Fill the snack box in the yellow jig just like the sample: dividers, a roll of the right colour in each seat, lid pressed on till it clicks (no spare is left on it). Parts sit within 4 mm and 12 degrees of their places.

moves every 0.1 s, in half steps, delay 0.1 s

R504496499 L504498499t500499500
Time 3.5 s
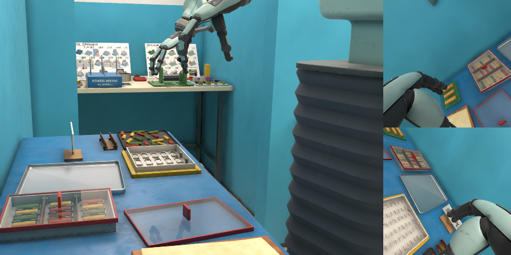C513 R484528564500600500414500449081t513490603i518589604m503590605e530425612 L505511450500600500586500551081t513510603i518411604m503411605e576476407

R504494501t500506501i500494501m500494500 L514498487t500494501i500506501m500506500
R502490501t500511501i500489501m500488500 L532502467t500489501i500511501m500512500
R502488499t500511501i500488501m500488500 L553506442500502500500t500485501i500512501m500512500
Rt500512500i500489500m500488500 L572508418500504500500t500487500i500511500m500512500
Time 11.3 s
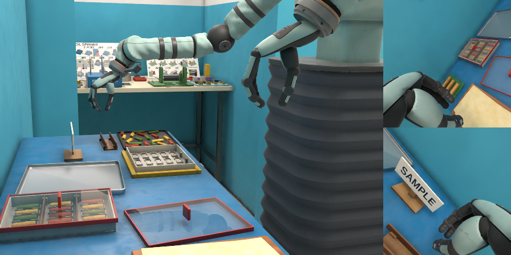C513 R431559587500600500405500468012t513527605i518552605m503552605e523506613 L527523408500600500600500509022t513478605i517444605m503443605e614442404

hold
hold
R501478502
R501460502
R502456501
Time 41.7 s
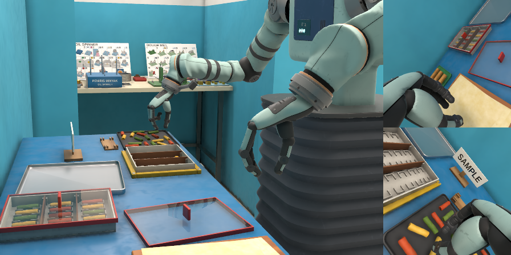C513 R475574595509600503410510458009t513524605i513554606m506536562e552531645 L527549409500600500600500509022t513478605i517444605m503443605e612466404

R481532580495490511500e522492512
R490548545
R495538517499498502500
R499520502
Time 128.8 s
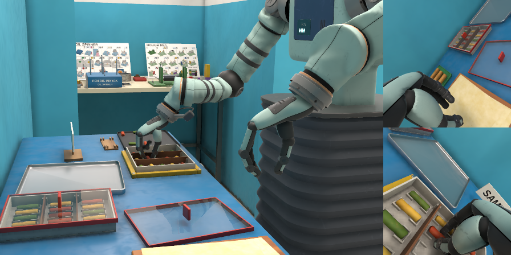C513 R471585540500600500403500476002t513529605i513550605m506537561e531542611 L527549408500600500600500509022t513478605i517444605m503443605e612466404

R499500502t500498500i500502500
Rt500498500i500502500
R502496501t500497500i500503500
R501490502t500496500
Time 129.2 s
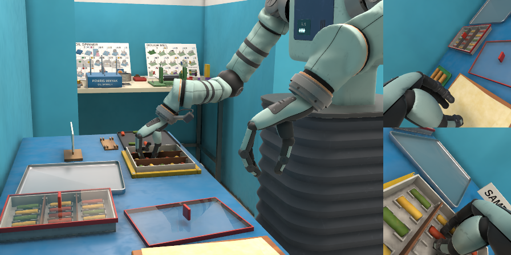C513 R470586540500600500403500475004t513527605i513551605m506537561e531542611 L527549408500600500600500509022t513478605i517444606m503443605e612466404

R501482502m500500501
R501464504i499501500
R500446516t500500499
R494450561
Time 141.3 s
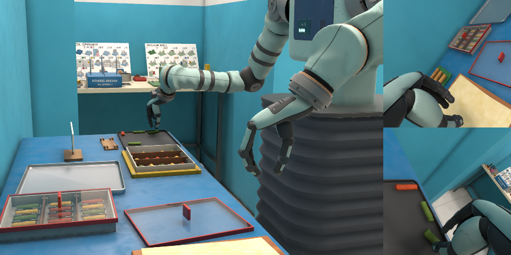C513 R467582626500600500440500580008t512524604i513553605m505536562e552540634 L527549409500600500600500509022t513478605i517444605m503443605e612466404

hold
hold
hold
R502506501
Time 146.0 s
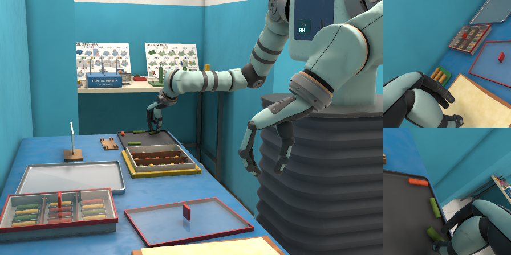C513 R468585625500600500428500569008t512525604i513554606m505537562e554537639 L527549409500600500600500509022t513478605i517444605m503443605e612466404

R502502501
hold
R502498501
hold
Rt500503500i500497500
Rt500505500i500494500
R502500501t500505500
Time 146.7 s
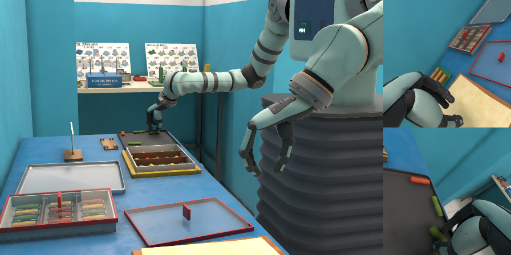C513 R468586625500600500428500569007t512525604i513554606m505537562e554538639 L527549409500600500600500509022t513478605i517444605m503443605e612466404

Rt500505500i501493500
Rt500501499i500497499
Rm500500499
hold
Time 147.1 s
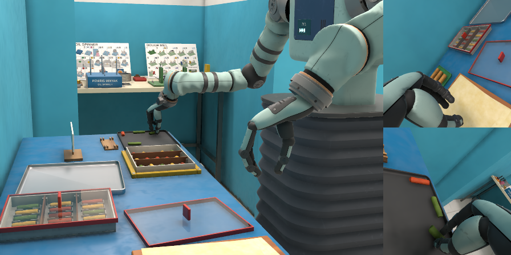C513 R468586625500600500428500569002t512529605i513550607m505537562e554538639 L527549409500600500600500509022t513478605i517444605m503443605e612466404

R499498502
R501494502
R502490501m500500499
R502484501
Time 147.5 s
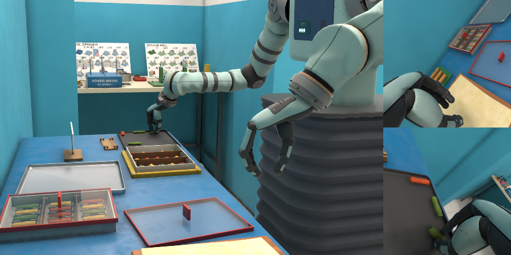C513 R468586625500600500428500569002t512528604i513549605m505537561e554538639 L527549409500600500600500509022t513478605i517444605m503443605e612466404

R502468501499498502500
R502452494499496502500
R505450460500482500500t501502500
R507460419500468500500e488498497
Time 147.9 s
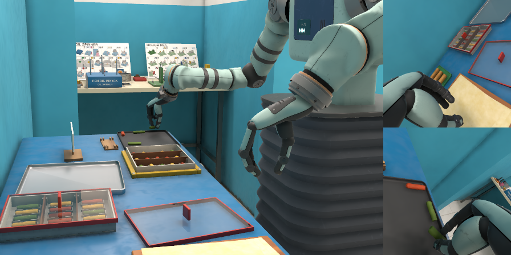C513 R468579625499600500427500568002t512528604i513549605m505537561e554537639 L527549409500600500600500509022t513478605i517444606m503443605e612466404

R510476393500456500500
R511490381500448500500
R510496376498446499500
R510498376498444499500e465500482
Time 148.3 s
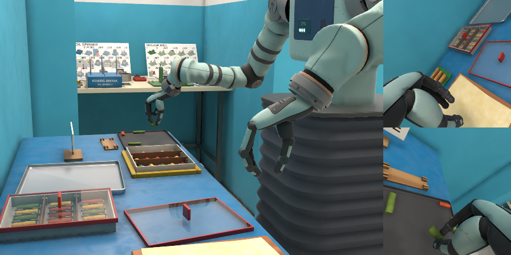C513 R470574603499600501409499542002t513528604i513549605m505537561e552538637 L527549409500600500600500509022t513478605i517444606m503443605e612466404

R510498376498444499500t500501500e460498481
R510498378498444499500
R511502381498446499500
R511510387498452499500
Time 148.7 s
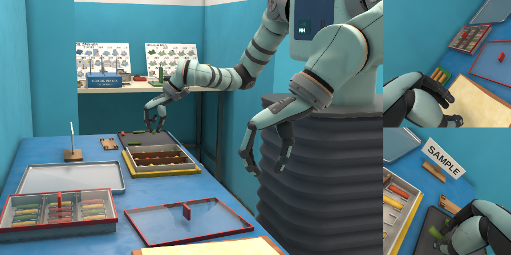C513 R472574576500600501400500502003t513528605i513549605m505537561e543538632 L527549409500600500600500509022t513478605i517444606m503443605e612466404

R507528421498468499500
R505542458498484499500
R505538483
R503526497
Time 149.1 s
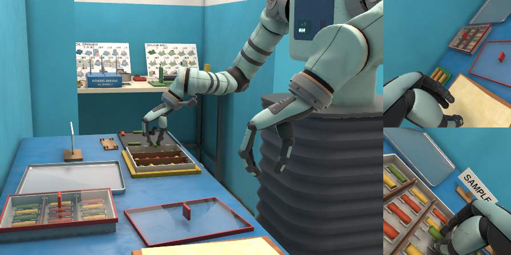C513 R473580558500600501403500477003t513528605i513549605m505537561e538540625 L527549408500600500600500509022t513478605i517444606m503443605e612466404

R501512502
R501504502
hold
hold
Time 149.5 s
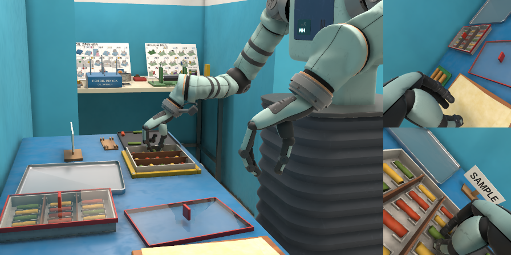C513 R473584557500600500403500477003t513528605i513549605m505537561e539541624 L527549409500600500600500509022t513478605i517444605m503443605e612466404

R499502502498498499500i500499500 L492496521500504500500
R498504501498496499500t500501500i500499500 L483496541500514500500
R499504502t500499500i500501500 L474496557500536500500
Rt500498500 L470498566500556500500
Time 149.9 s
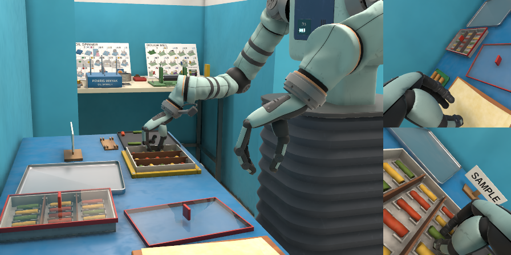C513 R473585557500600499403500475003t513528605i513549606m505537561e538540625 L525549413500600500600500504022t513478605i517444606m503443605e611468403

Rt500497500i500503500 L470498566500568500500
R499496502t500497500 L471496563500574500500
R501490502i499504500m500500501 L471496561501574502500
R501486502t500499500 L472496559501574502500
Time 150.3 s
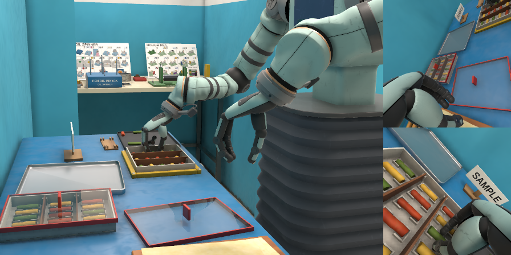C513 R473585557500600499403500475006t513525605i513551606m505537561e538540625 L518549426501600500590499457022t513478605i517444606m503443605e604478402

R502478501 L474496559500574500500
R501464502m500500501e488490505 L473496561500574500500
R500444506i500501500 L472498559500574500500
R501426513500498500500 L472498559500574500500
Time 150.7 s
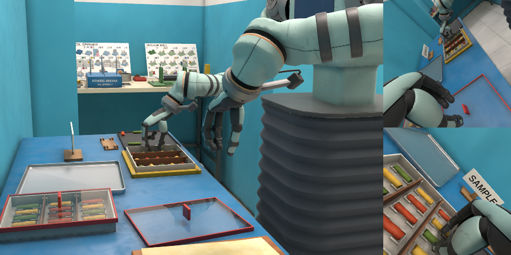C513 R473581557500600499403500475009t512524605i513553605m505537562e537539625 L512549439500600500553500415022t513478605i517444606m503443605e591490403

R500414537500496500500 L473496561500572500500
R498410568500492500500 L474496559500572500500
R499416589500490500500 L474496559498572499500
R499424597500490500500 L473496561498572501500
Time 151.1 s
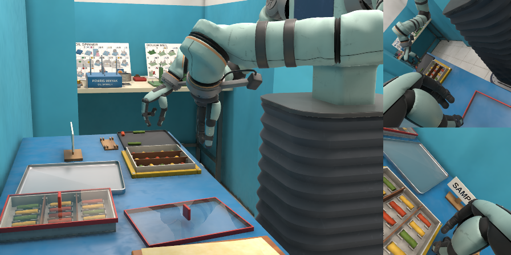C513 R472563565500600499404500472009t513524605i513554605m505537562e536533634 L505550452500600501499501400022t513478605i517444606m503443605e572498410

R500428601501490498500 L474496559498574501500
R499430603501490498500 L474498557498574499500
R497432603500490500500 L474498557500572500500
R497432603500492500500e542420559 L474496559500570500500
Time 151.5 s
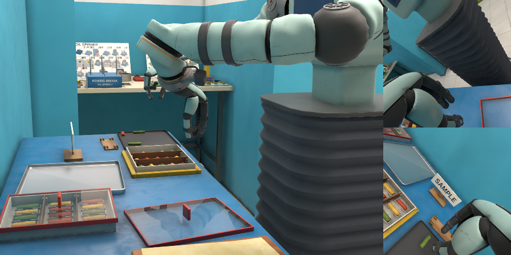C513 R472547587500600499406500465009t513524605i513554605m505537562e541516652 L499550465500600500445501417022t513478605i517444606m503443605e551499422

R500432599502492501500e543430547 L470496565498568501500
R500436593502492501500e540442536 L470496566498560501500
R499450572e529460522 L474498557499536502500
R499464549501498498500e519476513 L481498540499514502500
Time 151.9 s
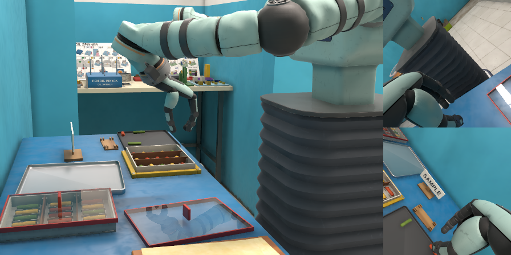C513 R471533609499600499409499458009t513524605i513554605m505537562e551501663 L492549479501600500411501455022t513478605i517444606m503443605e534497441

R502480523 L493498519
R503492505 L501498504
L502496499
hold
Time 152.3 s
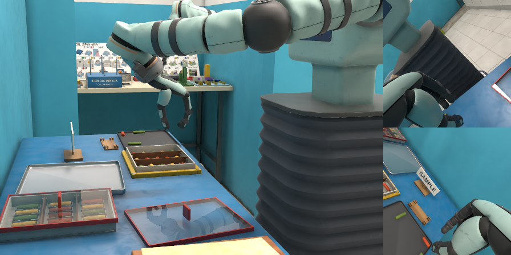C513 R471529616500600499409500458009t513524605i513554605m505537562e553497665 L489550485500600500408500461022t513478605i517444606m503443605e531496448

hold
hold
R504496499 L503498497
hold
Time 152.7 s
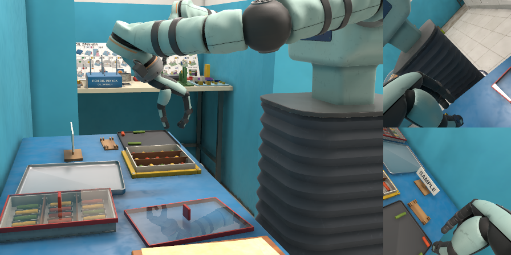C513 R471529616500600499409500458009t513524605i513554605m505537562e553497665 L489549485500600500408500460022t513478605i517444606m503443605e531496448

hold
hold
hold
R502498499
R502508499e500486506 L504508499e498508501
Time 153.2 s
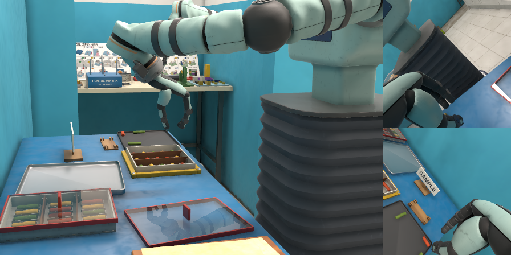C513 R471529616500600500409500458009t513524605i513554605m505537562e553497665 L489549485500600500408500460022t513478605i517444606m503443605e531496448

R502524499e499476510 L502524499e495524497
R502538499e497486510 L502540499e493540494
R501548498e497498505 L502550499501500498500e493548494
R501544498e497508503 L501544496e491546494
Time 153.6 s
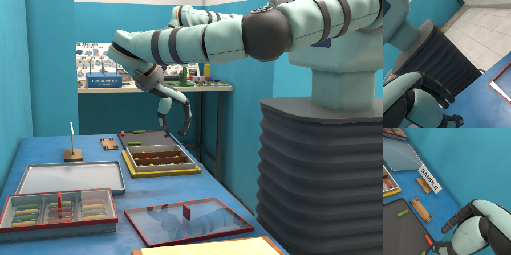C513 R471535616501600500409500458009t513524605i513554605m505537562e553494667 L490555485500600500408500460022t513478605i517444606m503443605e530502447

R502536499e498518501 L501538498e492542490
R504534499500500500500e498522501 L502534499e491540487
R504534499e496524499 L504534499e491540485
R504526499e498528499 L504528499e490536483
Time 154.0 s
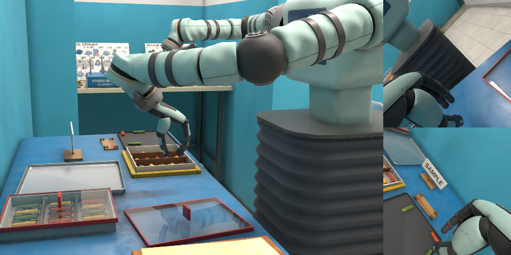C513 R471545616501600500409500458009t513524605i513554605m505537562e553498667 L489566485501600500408501460022t513478605i517444606m503443605e529511444

R504512499e500520500 L502512499499500502500e491522485
Re500504500
R504494499499500502500
hold
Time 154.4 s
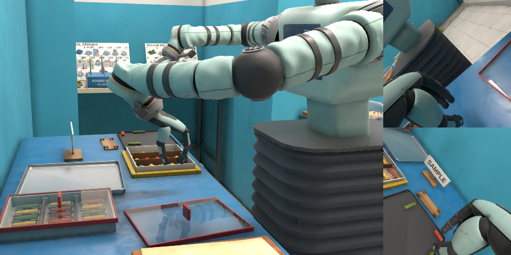C513 R471549616501600500409500458009t513524605i513554605m505537562e553502667 L489569485500600500408500461022t513478605i517444606m503443605e527516441

hold
hold
L507502473
L514504442
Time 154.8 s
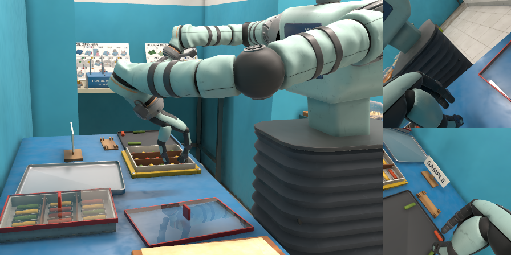C513 R472549616500600499409500458009t513524605i513554605m505537562e554502667 L490569485500600500408500460022t513478605i517444606m503443605e528516441

L522506411
L526506389502502501500
L528510381
L526514387
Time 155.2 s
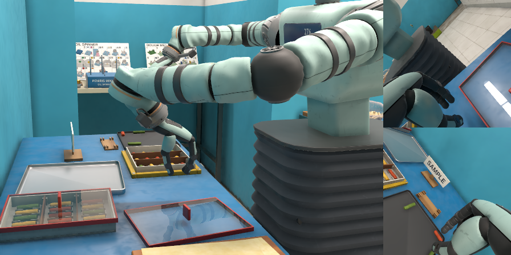C513 R471549616500600499409500458009t513524605i513554605m505537562e554502667 L493571467500600501408500461022t513478605i517444606m503443605e535516430

L519518414
L512522447
L507516475
hold
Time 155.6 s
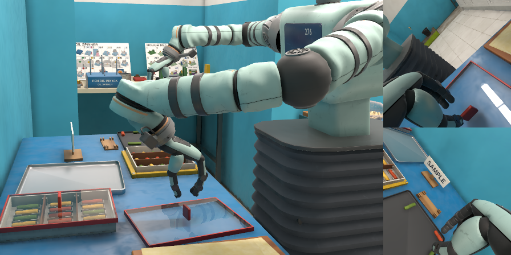C513 R472549616500600499409500458009t513524605i513554605m505537562e554502667 L497575448500600501408500461022t513478605i517444606m503443605e542517422

hold
hold
L502510501
L502522501
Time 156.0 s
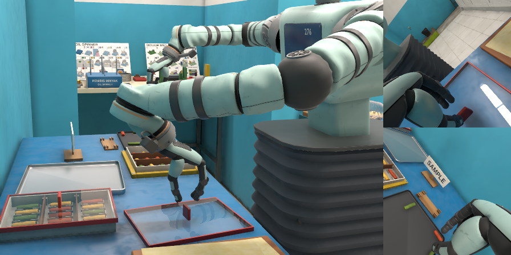C513 R471549616500600499409500458009t513524605i513554605m505537562e554502667 L497576447500600501408500461022t513478605i517444606m503443605e542517422

L502528501
L502528501
L502520501
L502512499
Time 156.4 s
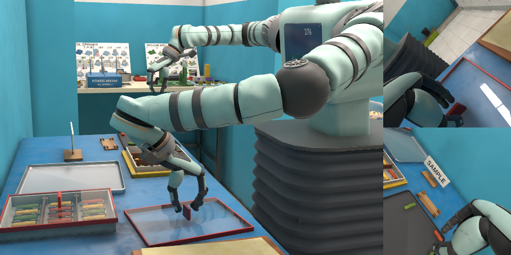C513 R471549616500600499409500458009t513524605i513554605m505537562e554502667 L497582447500600501408500461022t513478605i517444606m503443605e542521424

hold
hold
hold
L502500499t500494500i500506500m500505500
hold
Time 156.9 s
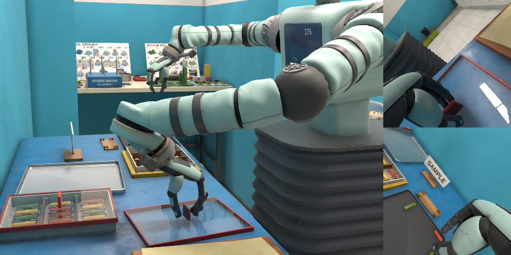C513 R471549616500600499409500458009t513524605i513554605m505537562e554502667 L497584447500600501408500461022t513478605i517444606m503443605e542523425

Li500506500m500505500
L502496501t500495500i500506500m500506500
Lt500495500i500506500m500505500
L502498499t500495500i500507500m500506500
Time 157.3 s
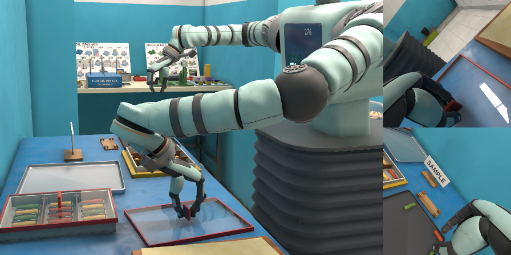C513 R471549616500600499409500458009t513524605i513554605m505537562e554502667 L497584447500600501408500461009t513472605i517451606m503449606e542523425

L502498499t500495500i500506500m500506500
L502494499t500500499i500502499m500504500
L502480499t500494498i500505498m500501499
L501462504500498500500t501489496i499507497m500501498
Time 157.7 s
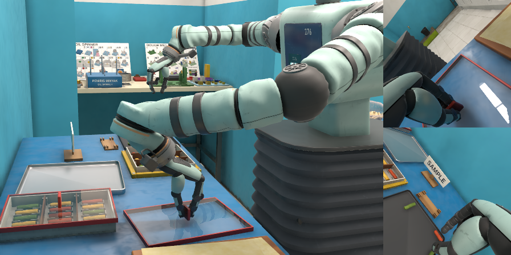C513 R471549616500600499409500458009t513524605i513554605m505537562e554502667 L497584447500600500408500461003t513470606i518455606m503455606e542523425

L496450530500492500500t501485495i499509497m500502498
L488446561500482500500t501487496m500503498
L482464592500464500500
L477486616500448500500
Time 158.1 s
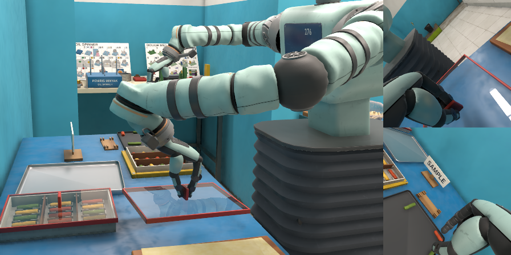C513 R471549616500600499409500458009t513524605i513554605m505537562e554502667 L496574454500600500411500455002t512468605i517455606m503454606e540517424

L476494622502440499500
L474496621502438501500
L475498624501436502500
L475498624503436503500
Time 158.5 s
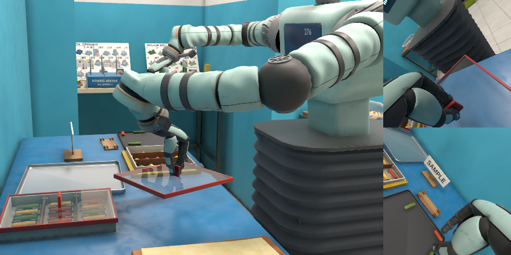C513 R471549616500600499409500458009t513524605i513554605m505537562e554502667 L490573480500600499437499422002t512468605i517455606m503454605e536520431

L475496624504438501500
L475496624502438501500
L475498624501438502500
L475498624503438505500
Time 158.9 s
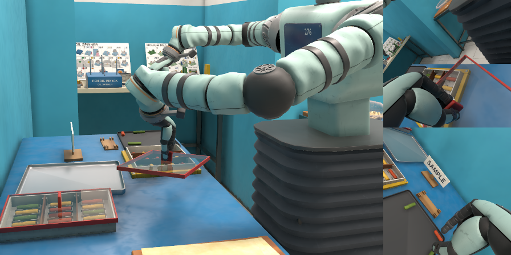C513 R471549616500600499409500458009t513524605i513554605m505537562e554502667 L484573508501600499479499402002t512468605i517455606m503454605e531525439

L476496622503444505500
L478498614503454503500
L482502590503472503500
L488506561501488502500
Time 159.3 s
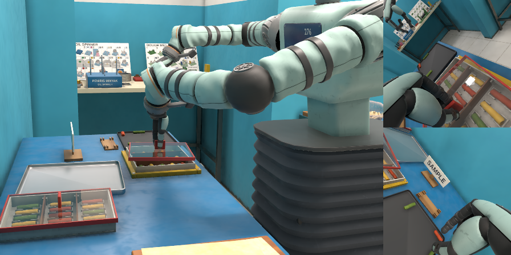C513 R471549616500600499409500458009t513524605i513554605m505537562e554502667 L478573534500600499520499402002t512468605i517455606m503454605e525525454

L496504530
L500500506501498502500
hold
hold
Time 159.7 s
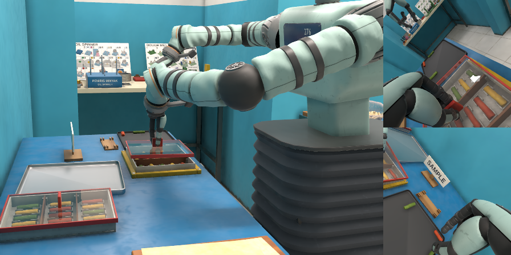C513 R471549616500600499409500458009t513524605i513554605m505537562e554502667 L476574543500600500526500403002t512468605i517455606m503454605e523525461

L502498499502496499500
L502500501503494495500
L500502500503492495500
L501502498503492495500
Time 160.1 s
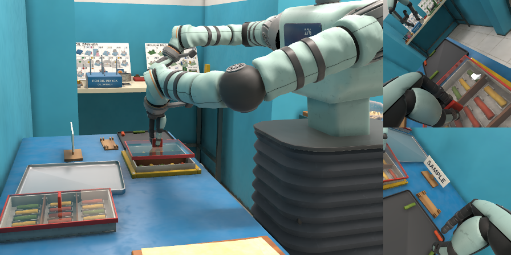C513 R471549616500600499409500458009t513524605i513554605m505537562e554502667 L476575543501600502528501404002t512468605i517455606m503454605e524526460

hold
hold
hold
L502500499
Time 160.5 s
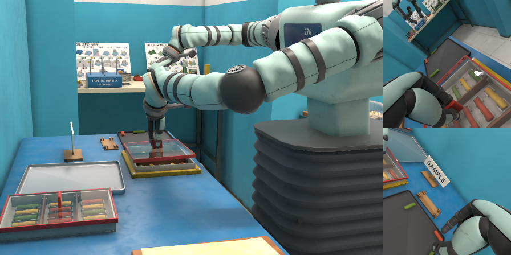C513 R471549616500600499409500458009t513524605i513554605m505537562e554502667 L476576543504600503531502405002t512468605i517455606m503454605e524526460

L502504499
L502504499
L504502499
L509500496t503488496m501504498
